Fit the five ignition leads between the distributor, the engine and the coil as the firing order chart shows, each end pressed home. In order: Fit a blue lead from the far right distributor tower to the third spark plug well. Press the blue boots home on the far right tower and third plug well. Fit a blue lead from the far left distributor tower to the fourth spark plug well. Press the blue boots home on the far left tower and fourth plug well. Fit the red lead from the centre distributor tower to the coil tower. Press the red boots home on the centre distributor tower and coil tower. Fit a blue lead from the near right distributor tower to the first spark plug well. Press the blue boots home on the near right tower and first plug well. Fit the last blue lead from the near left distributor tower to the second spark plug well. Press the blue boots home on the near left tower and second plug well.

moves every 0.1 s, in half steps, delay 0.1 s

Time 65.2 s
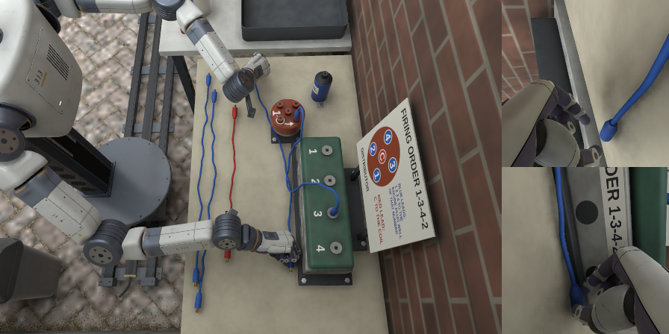C569 R516757280536576445590487541002t514536624i515562626m507544574r490540565l479539559e397730288 L490752441467564569410500457017t515476624i515431626m506457574r490460566l478461559e432689455

Rm500500497r500500497l501501497
R497504499m500500497r500500497
R493504499501498502500t504518493m500500497l501500498
R485512500t503509497i503486495m500500497r500500497l500500498
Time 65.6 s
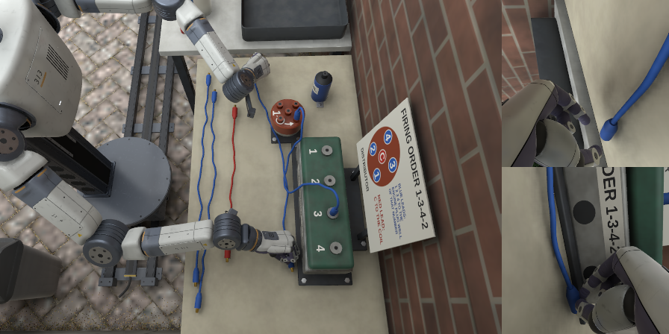C569 R515755280536575445590486541000t514542622i516555624m507544570r490540561l479540556e396730287 L490752441467564569410500457017t515476624i515431626m506457574r490460566l478461559e432689455

R477514501501496502500t502503500i501494498m500500497l500500498
R467516503501492502500t501498501i501497499m500500497r500501498
R457516505502490504500t501498501m500500499r500501500
R452516505500490504500t501500500i501494498m500500501l500500501
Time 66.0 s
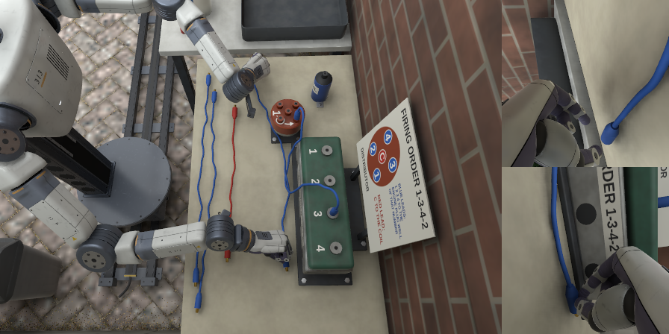C569 R510755280539575447588486545000t515543622i516557625m507544567r490541559l479540554e391731283 L490752441467564569410500457017t515476624i515431626m506457574r490460566l478461559e432689455

R452516505500492504500t500502499
R460516503502494504500t500504499i501491497m499500500l500501500
R468518502502494504500t501504499i502491497m500500499
R481518501t500499500i501494498m500500501r500500501l501500500
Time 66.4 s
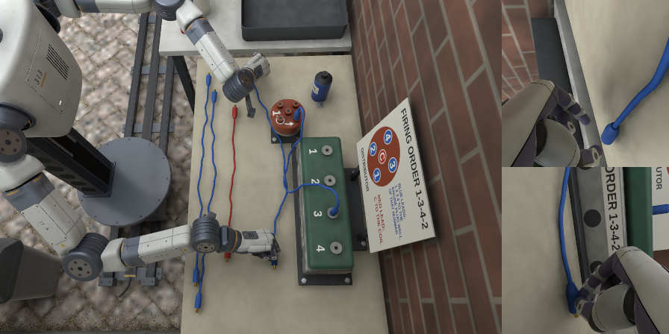C569 R503755281542575449586486549000t516545622i516557625m506544567r490541560l478541554e383731278 L490752441467564569410500457017t515476624i515431626m506457574r490460566l478461559e432689455

Rt500489502i500503500m500499503r500500502l501499503
Rt499482502i499510500m500499504l500499503
Rt499482502i499511500m500500502r500500502
Ri500511501m500500502r500500502l500500502
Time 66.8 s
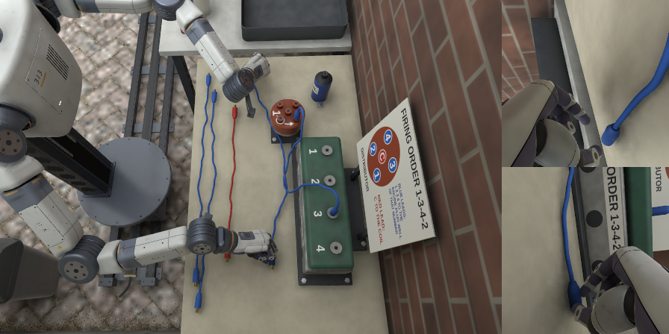C569 R502756281541576449586486550011t515529624i515567625m507543571r490541562l478540557e382731278 L490752441467564569410500457017t515476624i515431626m506457574r490460566l478461559e432689455

R499510503i500506500m500500502
Rr500500502l500500502
Rt501500500i500499500m500500502r500500502
R500494500498502501500t501500500i500497500
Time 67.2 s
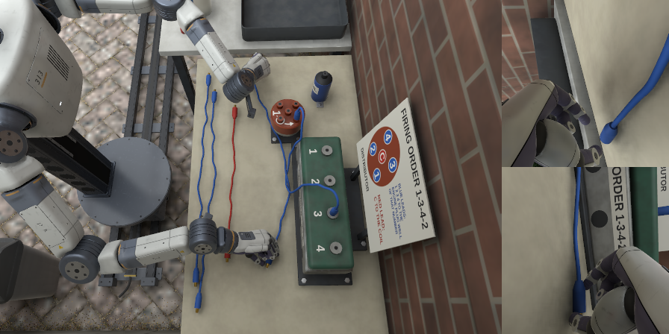C569 R501757281541576450586487550019t514524624i515572625m507543573r490541564l478540559e382732278 L490752441467564569410500457017t515476624i515431626m506457574r490460566l478461559e432689455

R503488501496508502500r500499501
R503486503492516501500r500499501
R503488503488522503500
R504490505486526504500
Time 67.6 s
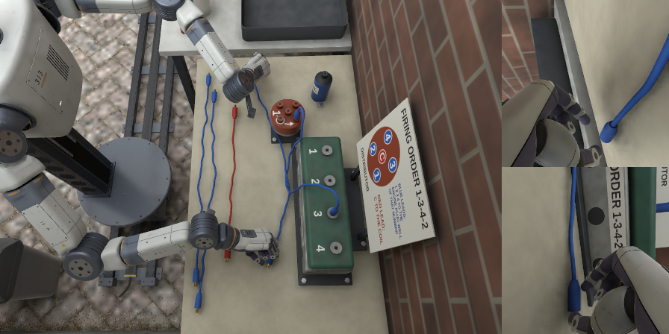C569 R502755281535574442590491542017t515524624i515570625m507543574r490540566l478540559e385733281 L490752441467564569410500457017t515476624i515431626m506457574r490460566l478461559e432689455

R506492504485528506500
R506492504485528506500
R506494504484528504500
R509494505486526504500
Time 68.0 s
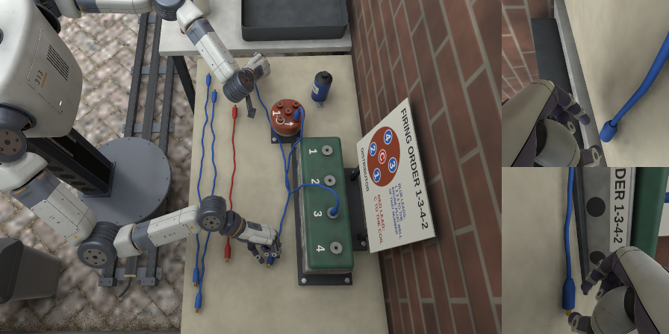C569 R502753281519568430597497524017t515524624i515570625m507543574r490540566l478540559e392735290 L490752441467564569410500457017t515476624i515431626m506457574r490460566l478461559e432689455

R509494505488520503500
R505494502493512503500
R501498502496506502500
R500500500
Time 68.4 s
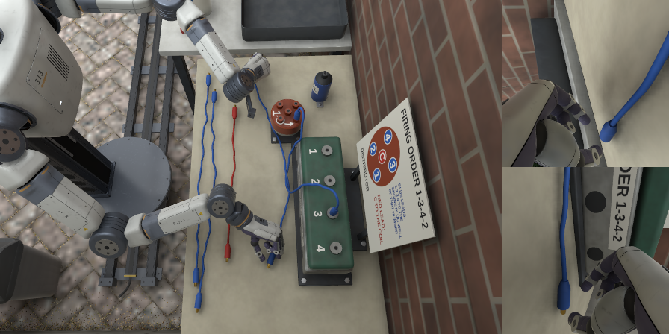C569 R503752282511564424599500514017t515524624i515570625m507543574r490540566l478540559e397735294 L490752441467564569410500457017t515476624i515431626m506457574r490460566l478461559e432689455

hold
hold
R500500500500504500500
R502498499500510500500
R503498501500516500500
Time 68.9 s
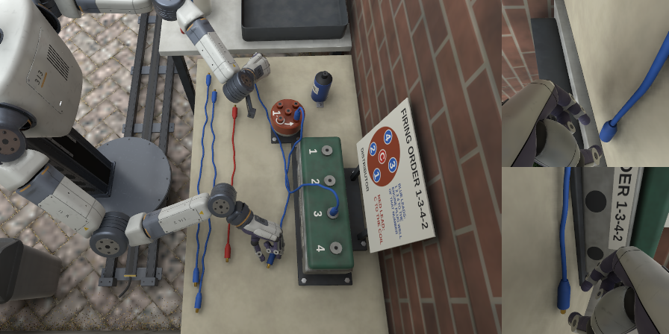C569 R503752282509564424599500512017t515524624i515570625m507543574r490540566l478540559e398735295 L490752441467564569410500457017t515476624i515431626m506457574r490460566l478461559e432689455

R503496501500522500500
R503498501500526500500
R504496500500530500500
R505498502500532500500
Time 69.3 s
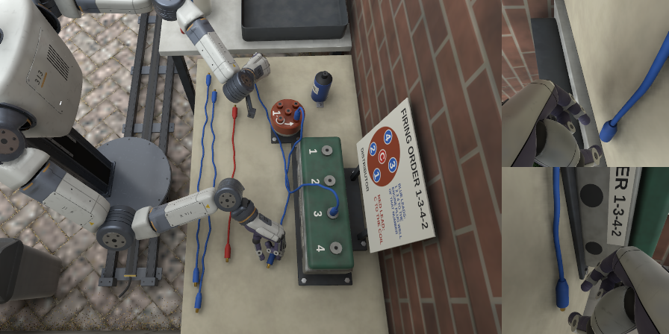C569 R503751282497564423600500496017t515524624i515570625m507543574r490540566l478540559e403733301 L490752441467564569410500457017t515476624i515431626m506457574r490460566l478461559e432689455

R506498504500534500500
R503500503500530500500
R503502503500526500500
R503502501500520500500
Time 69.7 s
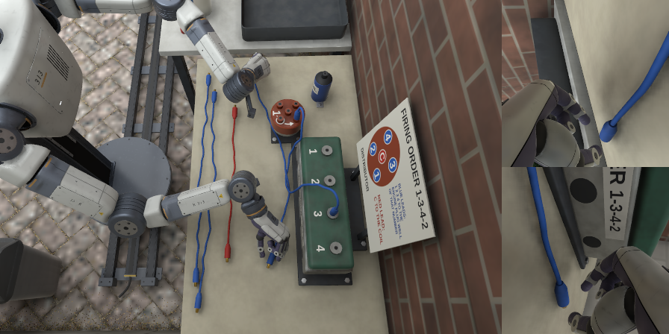C569 R503751282480564426597500474017t515524624i515570625m507543574r490540566l478540559e410730309 L490752441467564569410500457017t515476624i515431626m506457574r490460566l478461559e432689455

R503502501500516500500
R502502499500512500500
R502502499500508500500
hold
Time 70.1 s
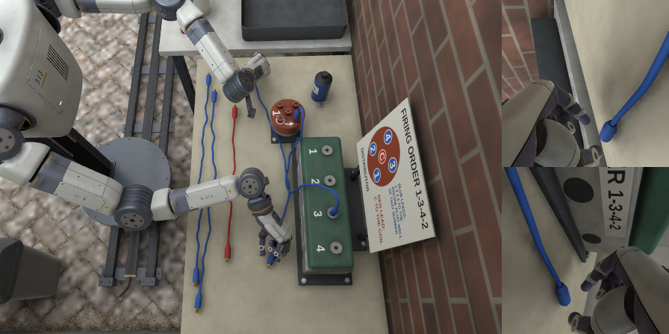C569 R503752283472565429593500464017t515524624i515570625m507543574r490540566l478540559e414727312 L490752441467564569410500457017t515476624i515431626m506457574r490460566l478461559e432689455

R500500500
hold
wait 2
R501506497500502500500 L498506501500502500500
R503512497 L498510501500504500500
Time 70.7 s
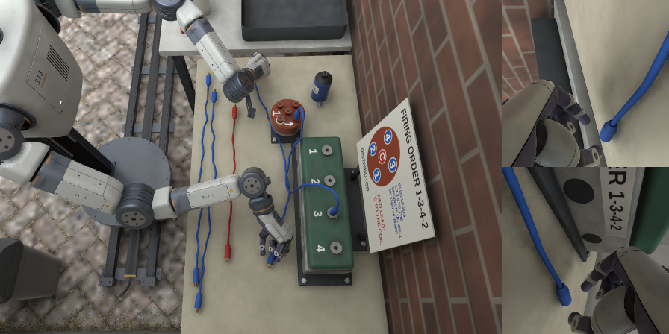C569 R503752283472564429593500463017t515524624i515570625m507543574r490540566l478540559e414727312 L490752441467564569410500457017t515476624i515431626m506457574r490460566l478461559e432689455

R505520496 L496518502
R504524498 L498522501500502500500
R502526499500502500500 L498522501
R500524500 L499518498
